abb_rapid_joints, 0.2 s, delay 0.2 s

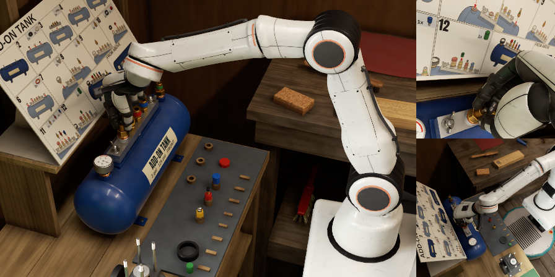R joints 3 17 96 -51 53 51, 703 -120 269, 1 -1 -100, 68 -74 1, 3, tips 12 53 175, 34 74 177, 7 80 179, -14 60 80, -31 59 72. Torso joints 490. Base. Camera 187 1088 1263, 18 -76 -63, -97 -24 1
MoveAbsJ [3.4,16.5,95.6,-50.9,52.7,51.4], vmax, fine, tool0;
g_MoveTo 3.1;
Set_thumb [11.6,53.1,175.0];
Set_index [34.5,74.5,176.9];
Set_middle [6.8,80.5,179.2];
Set_ring [-14.1,60.5,79.7];
Set_little [-31.4,59.5,72.2];
Set_torso [489.6];
Set_base [0.0,0.0,0.0];

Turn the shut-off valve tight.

MoveAbsJ [0.7,20.8,89.6,-58.3,67.6,62.3], vmax, fine, tool0;
g_MoveTo 0.0;
Set_thumb [37.6,86.0,161.1];
Set_index [29.9,61.0,171.1];
Set_middle [7.1,58.0,167.3];
Set_ring [-14.8,60.1,80.2];
Set_little [-30.8,59.5,72.1];
Set_base [-0.1,-0.1,0.0];
